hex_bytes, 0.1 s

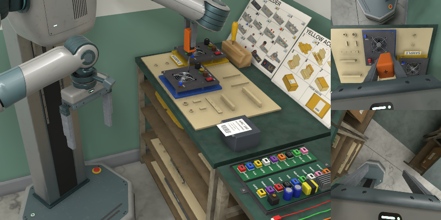R -208 728 939, 0 100 0, -64 0 -77, 128. L 123 820 1748, 0 100 0, -50 0 87, 42. Base. Camera 1027, 1 57 82, 100 -1 0

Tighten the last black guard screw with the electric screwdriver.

8007FC7FF8008008000008057F97F5800800800C0A800800800
